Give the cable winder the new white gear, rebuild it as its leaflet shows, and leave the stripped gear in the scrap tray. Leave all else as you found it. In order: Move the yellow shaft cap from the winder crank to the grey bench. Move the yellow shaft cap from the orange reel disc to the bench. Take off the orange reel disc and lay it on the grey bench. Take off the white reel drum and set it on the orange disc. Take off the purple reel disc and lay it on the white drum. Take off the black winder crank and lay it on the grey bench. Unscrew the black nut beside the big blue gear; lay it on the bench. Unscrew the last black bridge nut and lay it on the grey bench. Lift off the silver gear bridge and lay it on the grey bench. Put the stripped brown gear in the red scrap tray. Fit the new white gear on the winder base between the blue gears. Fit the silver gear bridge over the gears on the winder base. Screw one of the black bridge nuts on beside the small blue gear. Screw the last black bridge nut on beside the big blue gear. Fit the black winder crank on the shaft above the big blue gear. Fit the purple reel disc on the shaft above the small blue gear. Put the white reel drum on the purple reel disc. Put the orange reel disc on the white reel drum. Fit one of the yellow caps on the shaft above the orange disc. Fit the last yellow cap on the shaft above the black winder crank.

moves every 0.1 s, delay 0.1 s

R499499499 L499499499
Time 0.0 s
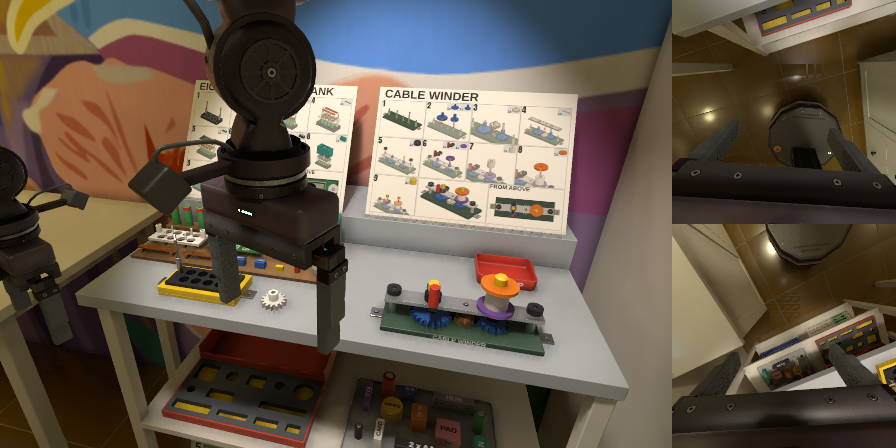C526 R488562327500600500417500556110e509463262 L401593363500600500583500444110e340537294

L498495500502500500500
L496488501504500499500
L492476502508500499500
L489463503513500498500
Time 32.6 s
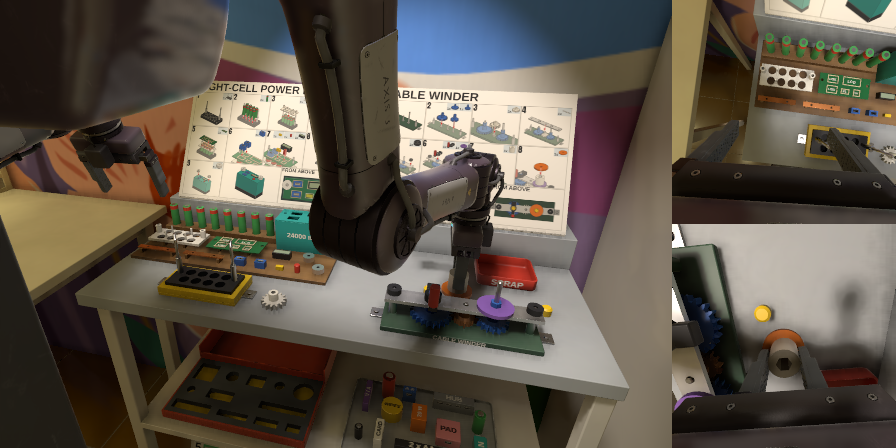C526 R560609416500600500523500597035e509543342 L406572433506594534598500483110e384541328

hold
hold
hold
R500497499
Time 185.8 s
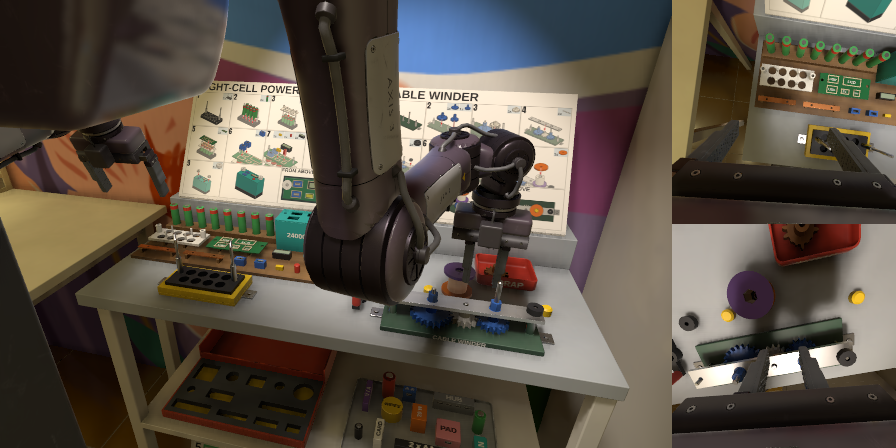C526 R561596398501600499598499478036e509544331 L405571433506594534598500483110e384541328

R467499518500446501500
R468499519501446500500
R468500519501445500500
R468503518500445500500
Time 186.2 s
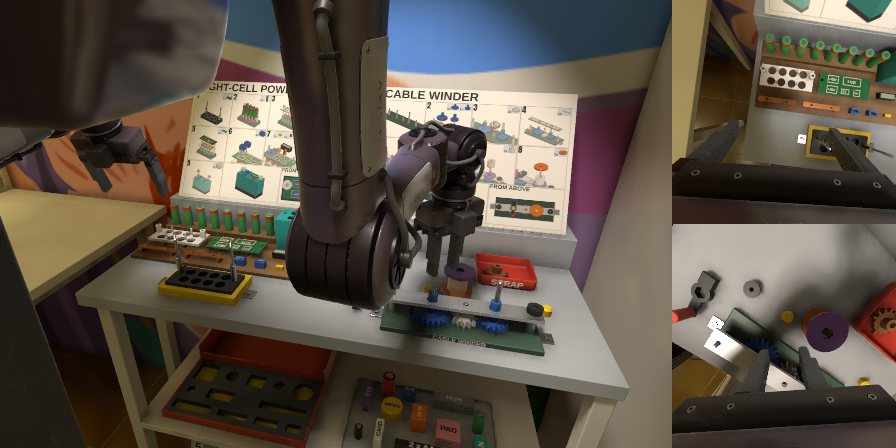C526 R547597407501600500581500559036e504544329 L405571433506594534598500483110e384541328

R468509518500446501500
R470515517500449501500
R474519515501456500500
R481516510501468500500
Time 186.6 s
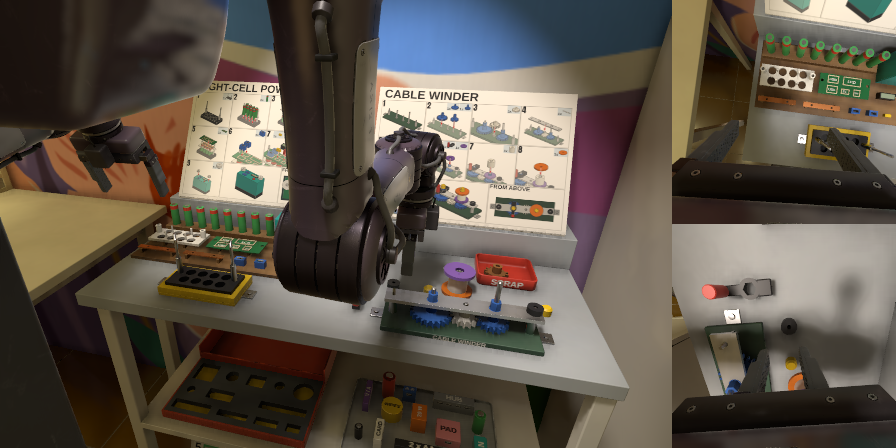C526 R533602416501600500513500599036e501544331 L405571433506594534598500483110e384541328

R489509505500482501500
R495503502500493501500
R499501499500498500500
hold
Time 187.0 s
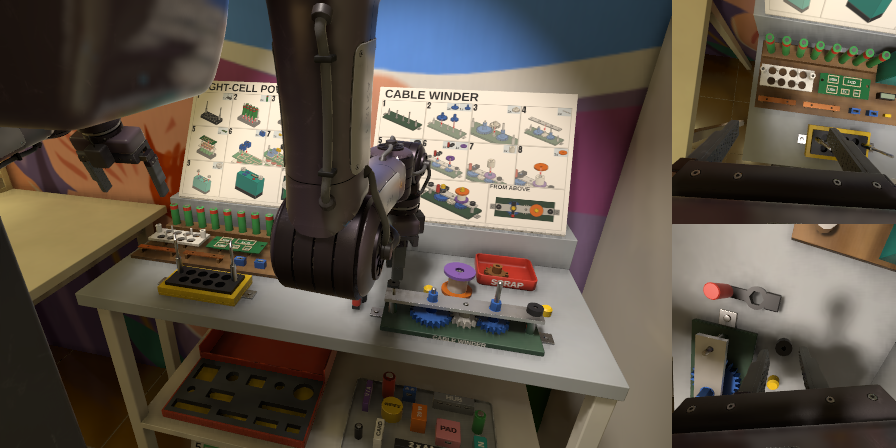C526 R529606418500600500488500599036e500544333 L405571433506594534598500483110e384541328

R500499499
hold
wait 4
R501506499
R501513499
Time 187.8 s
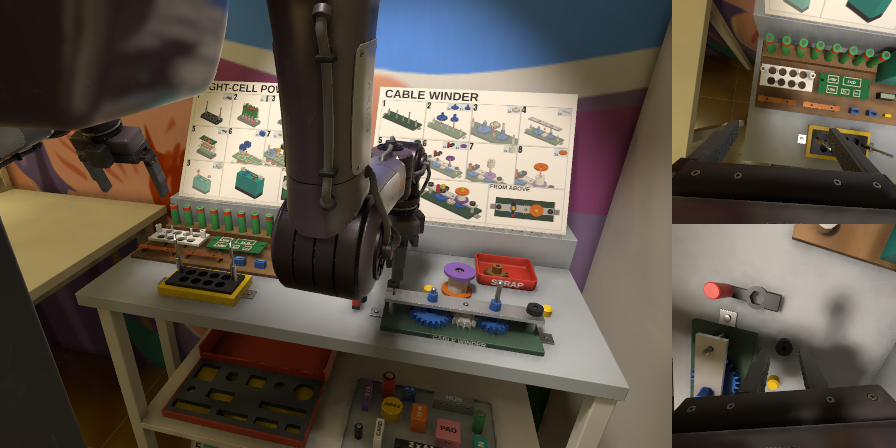C526 R529606418500600500488500599036e501544333 L405571433506594534598500483110e384541328

R500516500
R500516500
R500511499
R500505499
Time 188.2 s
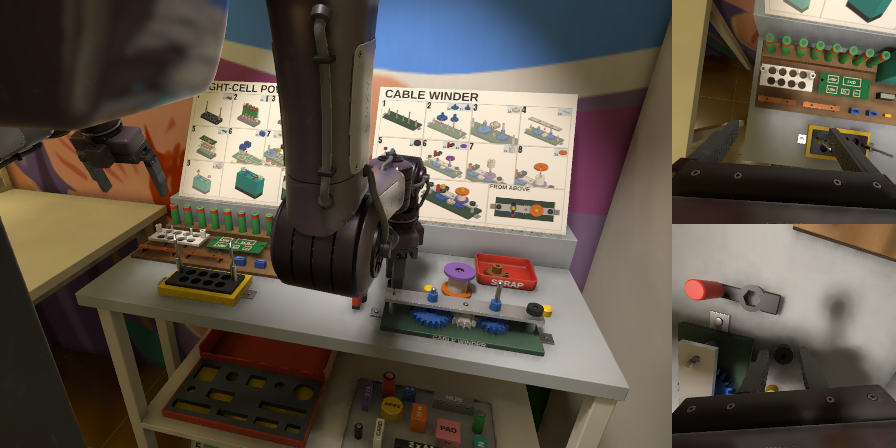C526 R530613418500600500488501599036e500544334 L405571433506594534598500483110e384541328

hold
R500500499
hold
hold
R500499499501500500464
